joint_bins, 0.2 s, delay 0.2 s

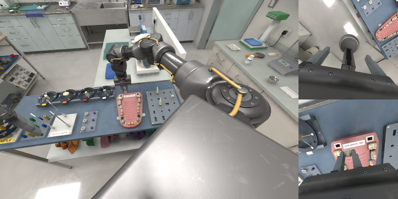R joints 84 28 -108 56 -70 8 -22, 628 -349 106, -1 1 -100, -61 -79 0, 22. L joints 138 20 -100 126 -67 40 -160, 371 112 463, 0 0 -100, 0 -100 0, 110. Torso joints 911. Base. Head -47 52. Camera 103 -55 717, 43 -45 -78, -73 -69 0

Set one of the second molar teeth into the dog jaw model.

122 117 121 106 133 137 121 0 128 128 128 127 128 128 128 255 128 128 128 128 128 128
